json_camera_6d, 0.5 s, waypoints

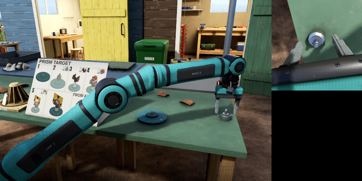R 428 98 1015, 1 94 34, -99 -4 14, 73. Base. Camera 484, -1 -94 -34
{"arm": {"position": [0.428, 0.098, 1.015], "rotation": [-0.141, 0.335, -0.931, -0.990, -0.038, 0.137], "gripper": 0.073}, "base": [0.000, 0.000, 0.000]}

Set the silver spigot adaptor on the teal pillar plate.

{"arm": {"position": [0.429, 0.124, 1.024], "rotation": [-0.141, 0.336, -0.931, -0.990, -0.037, 0.136], "gripper": 0.073}, "base": [0.000, 0.000, 0.000]}
